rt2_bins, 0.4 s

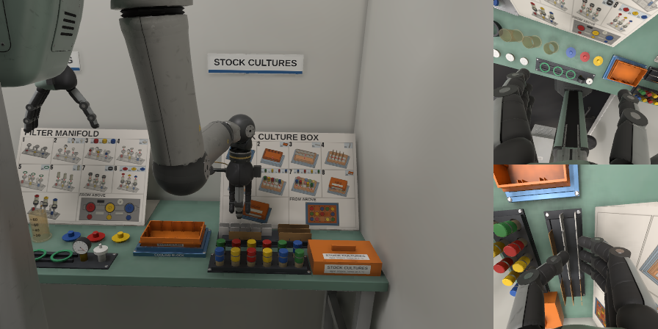R 431 -433 84, -1 1 -100, 98 -21 -1, 14, tips 0 -19 145, 23 13 147, 0 13 147, -23 13 147. L 485 13 334, 0 0 -100, 0 -100 0, 126, tips 0 76 145, 23 -74 147, 0 -74 147, -23 -74 147. Base. Camera -487 -269 529, 93 -18 -32, -19 -98 1

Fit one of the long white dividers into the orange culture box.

0 128 115 120 128 128 128 237 128 131 128 128 129 127 128 128 128 128 128 128 128 128 128 128 128 128 0 128 128 128 128 128 128 128 128 128 128 128 128 128 128 128
